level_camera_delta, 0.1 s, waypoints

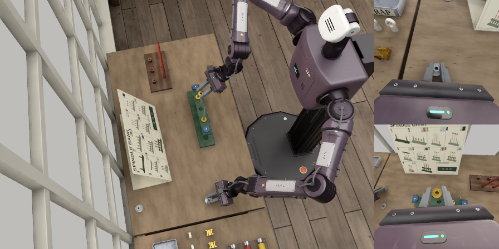R 31 1459 792, -66 70 -26, -37 0 93, 26. L 66 1722 359, -69 71 -15, -20 1 98, 15. Base. Camera 1744, -2 92 40, 100 2 0

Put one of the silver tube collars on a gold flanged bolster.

R501534500500500500474 L500499500499500500485 B500500500
